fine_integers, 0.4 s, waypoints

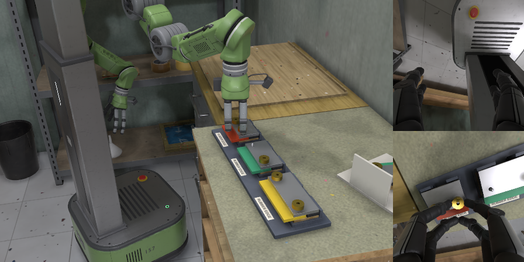R 108 -683 925, 0 0 -100, -58 -82 0, 20, tips 18 -18 147, 18 18 147, -18 7 144, -18 -7 143. L 59 189 552, -42 0 -91, 0 -100 0, 126, tips 18 74 147, 18 -74 147, -18 -74 147, -18 74 147. Base. Camera -451 -1445 1465, 43 75 -50, 85 -53 -5
10813,-68273,92535,29917,-9548,23,1992,1763,-1824,14696,1842,1768,14690,-1842,684,14354,-1842,-717,14346,5864,18853,55218,-30661,-3,6770,12610,1843,7400,14657,1842,-7407,14654,-1842,-7407,14654,-1842,7408,14654,0,0,0

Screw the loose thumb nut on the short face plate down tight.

10544,-68947,92834,31283,-3021,9,2694,1787,-2198,14592,1842,2192,14585,-1842,1208,14335,-1842,-1242,14327,5862,18840,55225,-30661,-3,6764,12610,1843,7400,14657,1842,-7408,14654,-1842,-7407,14654,-1842,7408,14653,-13,-9,0
